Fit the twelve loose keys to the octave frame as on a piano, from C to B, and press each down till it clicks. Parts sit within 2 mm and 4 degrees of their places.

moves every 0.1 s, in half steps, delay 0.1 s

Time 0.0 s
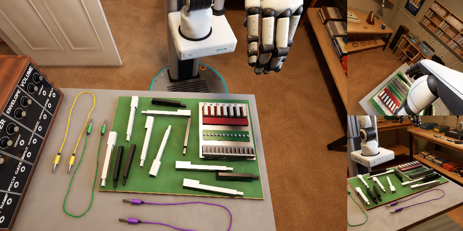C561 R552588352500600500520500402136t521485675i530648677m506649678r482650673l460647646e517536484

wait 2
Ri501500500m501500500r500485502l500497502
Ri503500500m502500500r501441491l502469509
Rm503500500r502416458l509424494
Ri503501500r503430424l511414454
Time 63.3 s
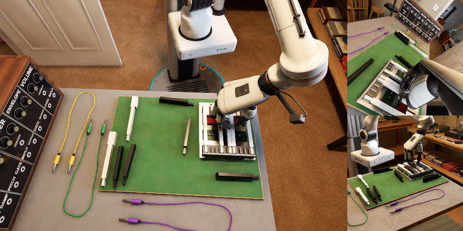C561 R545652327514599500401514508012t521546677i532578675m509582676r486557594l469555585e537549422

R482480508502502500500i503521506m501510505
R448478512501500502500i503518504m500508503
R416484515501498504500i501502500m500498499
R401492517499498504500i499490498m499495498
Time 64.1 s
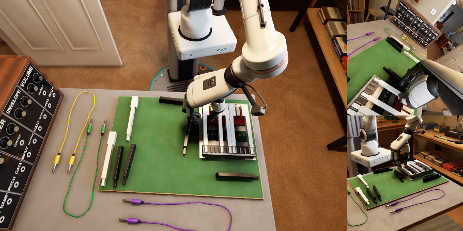C561 R518649332510599501401510507020t521546677i534588679m509587678r486557594l469555585e528544429

R399498517500498508500
R401498517500500508500
R397498516500500508500
R399498517500498508500
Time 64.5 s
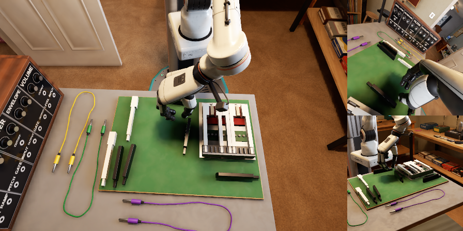C561 R497649335506600501400506505019t521546677i534587678m509587678r486557594l469555585e522542433

R399498519500498508500
R401496517500498508500
R401498517
R399504517498498508500
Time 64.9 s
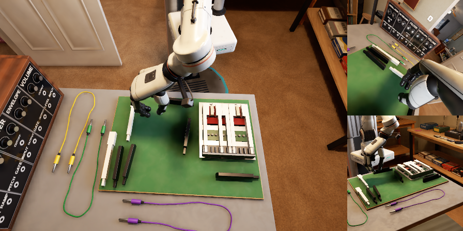C561 R475649338502600502400502504019t521546677i534587678m509587678r486557594l469555585e517541435

R406512516498498508500
R438518512
R470522507
R491514502499500504500
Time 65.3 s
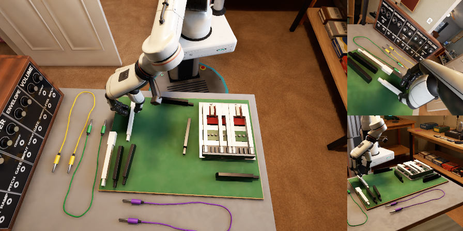C561 R456651341500600502400500502019t521546677i534587678m509587678r486557594l469555585e512541435

hold
hold
R501500502
R501502502
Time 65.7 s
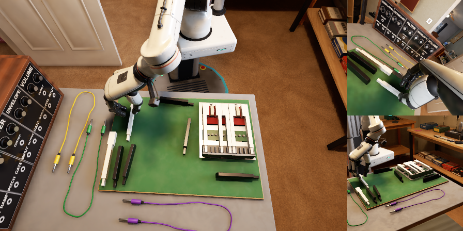C561 R454653341498600501400498502019t521546677i534587678m509587678r486557594l469555585e512542434

R502512500
R502524500
R500528502
R500524502
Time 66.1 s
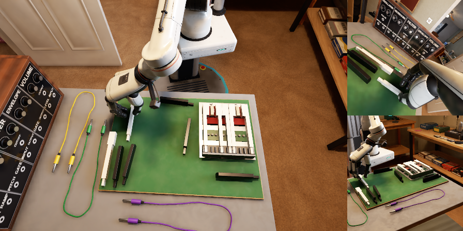C561 R455656341498600501400498502019t521546677i534587678m509587678r486557594l469555585e512542433

R501518502
R501514502
hold
hold
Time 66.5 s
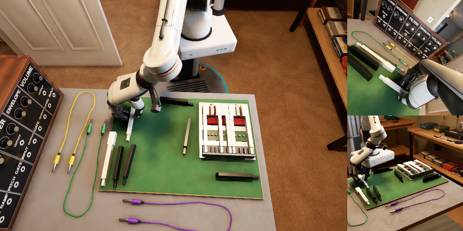C561 R455661341498600501400498502019t521546677i534587678m509587678r486557594l469555585e511543431

hold
hold
Rt500504499i500498500m500496499
Rt500506499i500496500m500494499
Rt500506500
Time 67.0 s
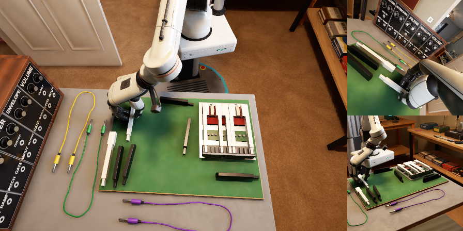C561 R455661341498600501400498502016t521548677i534586678m509585678r486557594l469555585e511543431

Ri500496500m500495500
Rt500498500i500496500m499500500
Ri500498500
Rt500507498i499499499m499498499r500500499l501500499
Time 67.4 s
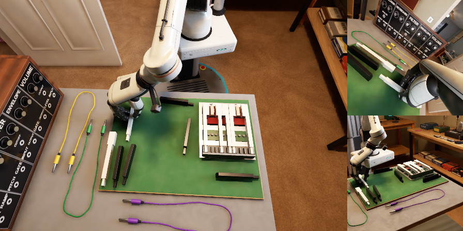C561 R455661341498600501400498502010t521550677i534581678m509581678r486557594l469555585e511543431

Rt501514496i499497498m500495498r500500496l501501496
Rt501518495i499494498m500493497
Rt501514496i499493498m500492497r500500496l501501496
Rr500500496l501501496
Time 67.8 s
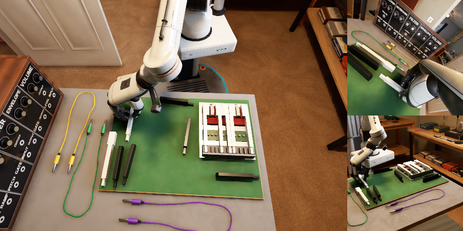C561 R455661341498600501400498502007t522553676i534582678m509581678r486557590l470556581e511543431

Rr500500496
Rr500501496l500501497
R500496500r499501496l500501497
R500474502
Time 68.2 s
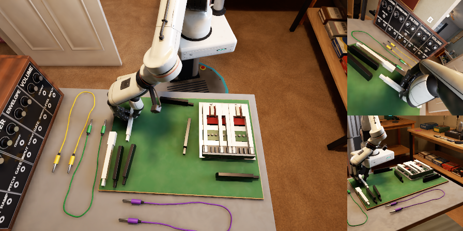C561 R455661341498600501400498502007t522553676i534581678m509581678r486558586l470557577e511543431

R504450501r499501496l500501497
R523432499
R547430495r500501497l500501498
R573450487r500502498l500501498
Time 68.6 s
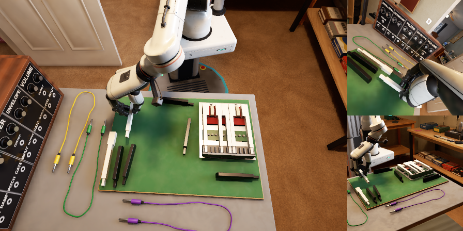C561 R458650341498600501400498502007t522553676i534581678m509581678r486558581l469559574e513541435

R594478484
R603496484
R607498483
R603500482
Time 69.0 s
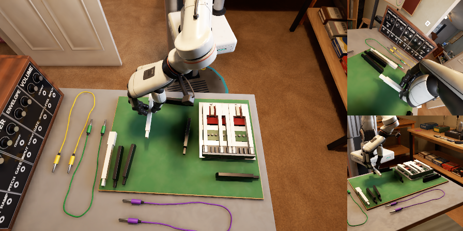C561 R477645337497600501400497502007t522553676i534581678m509581678r486560580l469560572e518541437

R605500482r500501499
R605502482
R605500482500498498500
R605500482
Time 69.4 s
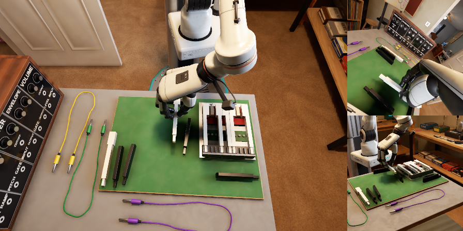C561 R500645333497600501400497502007t522553676i534581678m509581678r486561579l469560572e524542433

R603500484
R603504484
R598508485
R571516488500498498500
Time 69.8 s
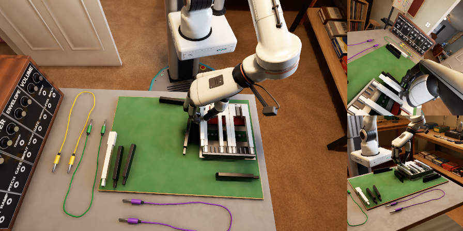C561 R522646330496600501400496502007t522553676i534581678m509581678r486561579l469560572e531545428

R534522494
R511516498
hold
hold
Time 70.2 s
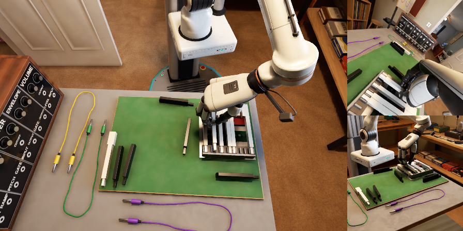C561 R530649328497600502400497501007t522553676i534581678m509581678r486561579l469560572e535548424

hold
R498500501502500499500
R498502501504500499500
R498504500
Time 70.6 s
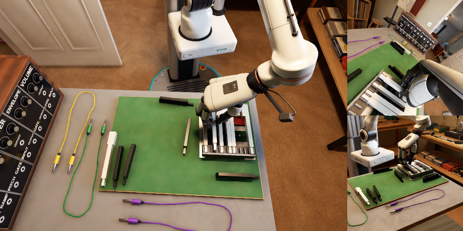C561 R530649328497600503400497501007t522553676i534581678m509581678r486561579l469560572e535548424

R498504501
R498506501
R500508502
hold
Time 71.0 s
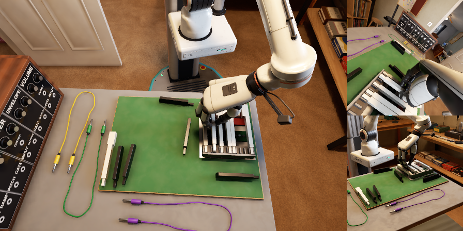C561 R529651328497600504400497501007t522553676i534581678m509581678r486561579l469560572e535548423

hold
hold
Rt501510497i499496498m499494497
Rt500503499i500498499m500498499
Rt500499500i500501500m500501500
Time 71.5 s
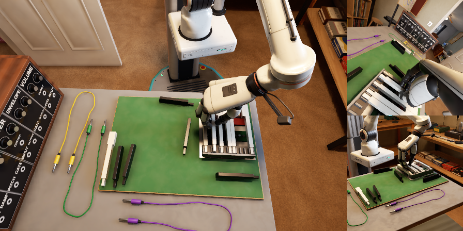C561 R530651328497600504400497501007t522553676i534581678m509581678r486561579l469560572e535549423

Rt500499500i500501500
Rt500499500i500502500m500502500
Rt500498500i500503500m500502500
Rt500496500i500504500m500504500
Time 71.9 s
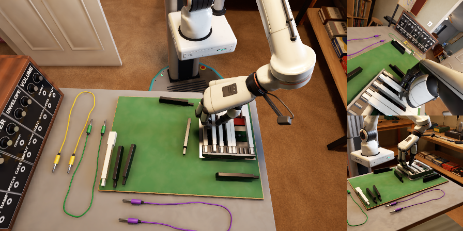C561 R530651328497600504400497501011t522551677i534583678m509582678r486561579l469560572e535549423

Ri500502500r500499502l500499502
Rr500496505
Rt500499500m500501500r500497509l500499506
Rr500499506l501497509
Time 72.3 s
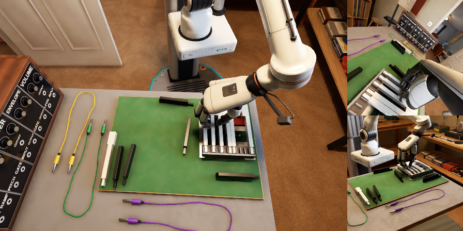C561 R530651328497600504400497501018t521547677i534586678m509586678r486559581l468559573e535549423

R498492501i500501501r500500504
R498486501r500500503l501500504
R501480502499502496500l501500503
R508480502498506489500r500500503
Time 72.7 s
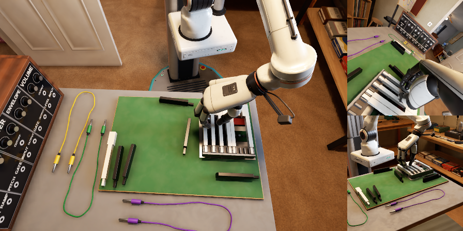C561 R529650328497600504400497501018t521547677i534587678m509587678r486557589l469556582e535548423

R516486502496510481500r500500503
R522494501496512474500r500500503
R514496501496508481500
R504498501
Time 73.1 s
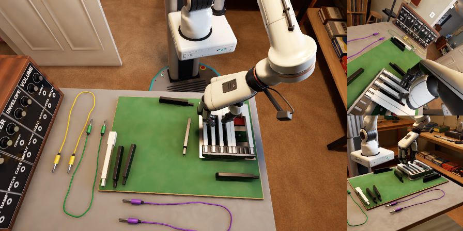C561 R534648328510599501401510508019t521547677i534587678m509587678r486557593l470556584e533547425

hold
hold
R500510502
R500522502
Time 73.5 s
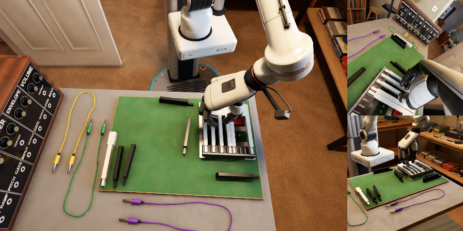C561 R534648328514599500401514509019t521547677i534587678m509587678r486557593l470556584e533547425

R495526503
R491520504
R493520504
R495524505
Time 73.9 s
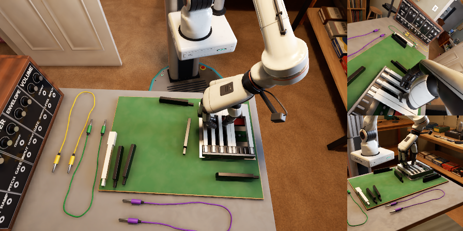C561 R533651328513599500401513509017t521547677i533583677m509586678r486557593l470556584e533547424

R497522505i501506502
Ri501509502m500503501
Ri501511503m500505502
Ri502512503
R499514506t500501500i502508503m500503502
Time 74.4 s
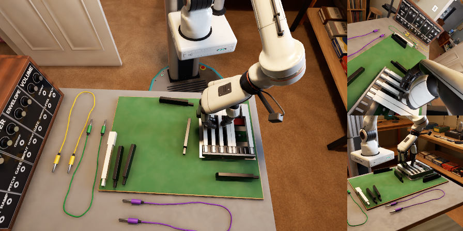C561 R533652328513599499401513508014t521547677i532580675m509584676r486557593l470556584e532547424

R493498502t500504499i501507502m500502501
R482482498t501509498i500503502m500499501r500500497l500500497
R450480484500500500500t501514496i500499500m500496499r500500496l501500496
R420486473501498504500t501510497r500500496l501501496
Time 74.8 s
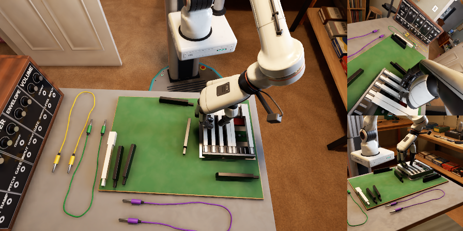C561 R530650327513599500401513509011t522553675i533585677m509584677r486557592l470556583e532547424

R406496465501498504500t499493502i501501501m500502501r500500503l500500503
R404496463499498506500r500500503l500500503
R404496464499498506500l500499503
R406498465499498506500i500501500r500500501l500499501
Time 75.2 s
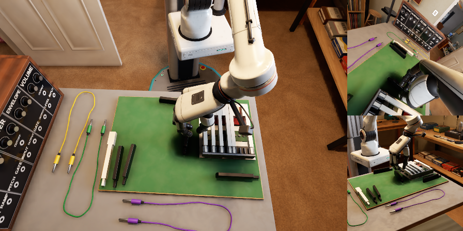C561 R510649319510599501401510507013t521550676i534585678m509585678r486557593l470556584e527549420

R404498463498498508500
R408498463
R408498465499498506500
R406498465498498508500
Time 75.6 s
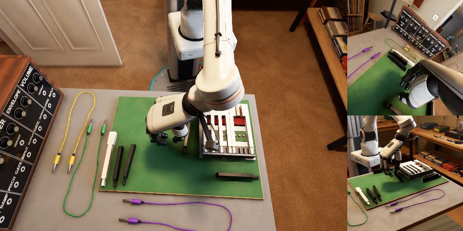C561 R490649311507600502400507506015t521548677i534585678m509585678r486557593l469555584e521553414

R406498463498498508500
R406496463498498508500
R406496465498498508500
R406498465498498508500
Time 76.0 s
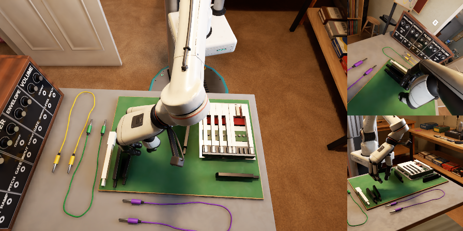C561 R469649303503600502400502504015t521548677i534585678m509585678r486557593l469555584e514560407

R408504463
R414512465497498505500
R440520477497498505500
R470522489497500505500
